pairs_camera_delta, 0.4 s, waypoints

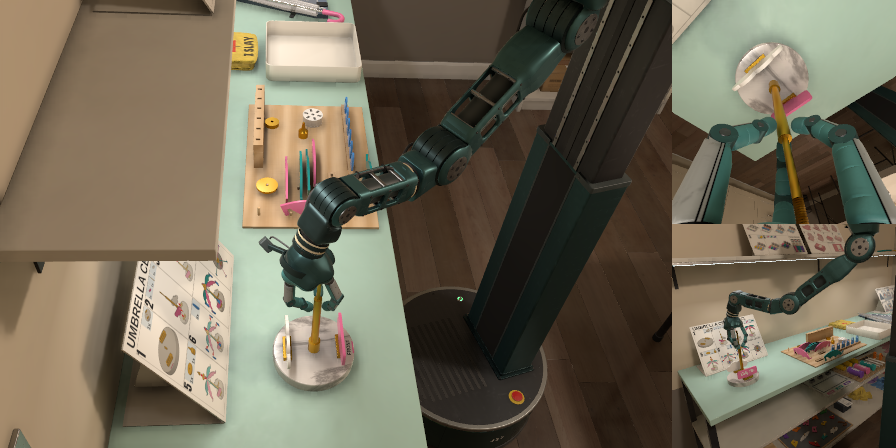R -35 144 1230, 13 65 75, 87 -43 22, 21, tips 0 -19 153, 16 9 152, -16 9 152. Base. Camera 1183, 7 -69 -72

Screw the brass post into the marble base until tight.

position x=+0 y=+0 z=+0 rotation rx=-0.2 ry=+1.5 rz=+1.5 grip=-21 thumb thumb_x=+0 thumb_y=+8 thumb_z=+0 index index_x=-6 index_y=-4 index_z=+1 middle middle_x=+6 middle_y=-3 middle_z=+1 | base forward=+0 left=+0 turn_left=+0.0
